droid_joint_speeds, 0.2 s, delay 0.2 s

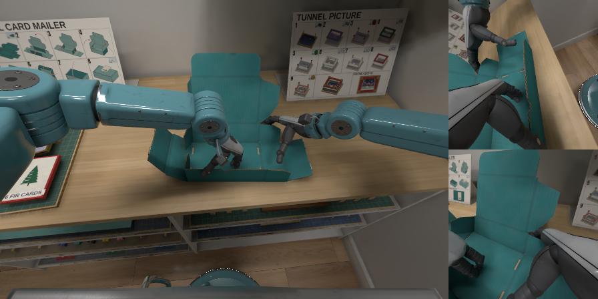R joints 80 51 -98 99 76 -29 61, 509 -134 58, -23 58 -78, 97 10 -21, 96, tips 15 -36 106, 21 132 105, 4 130 108. L joints 89 15 -104 93 73 -62 26, 433 9 39, -20 34 -92, -51 77 39, 96, tips 16 11 123, 21 -106 124, 4 -102 126. Torso joints 291. Base. Head 0 54. Camera 144 0 536, 58 0 -81, 0 -100 0

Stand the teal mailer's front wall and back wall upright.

[-0.37, 0.12, 0.24, 0.41, -1.31, -0.11, 1.05, 0.00, 0.000, 0.000, 0.000, 0.001, -0.007, 0.004, 0.000, 0.000, 0.000, 0.00, 0.00, 0.00, 0.00, 0.00, 0.00, 0.00, 0.00, 0.000, 0.000, 0.000, 0.000, 0.000, 0.000, -0.001, -0.011, -0.005, 0.000, 0.000, 0.000, 0.00, 0.00, 0.00]
